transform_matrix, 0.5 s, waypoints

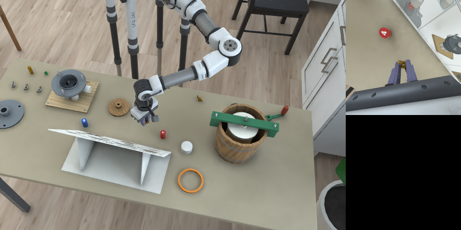R 559 -320 67, 0 0 -100, 27 -96 0, 15. Base. Camera 1238 -642 1278, -45 31 -84, 51 86 4
matrix: 0.963 0.270 0.005 0.559 0.270 -0.963 -0.004 -0.320 0.003 0.005 -1.000 0.067; gripper: 0.015
base: 0.000 0.000 0.000

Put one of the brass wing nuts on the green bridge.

matrix: 0.955 0.295 0.003 0.639 0.295 -0.955 -0.002 -0.229 0.002 0.003 -1.000 0.217; gripper: 0.009
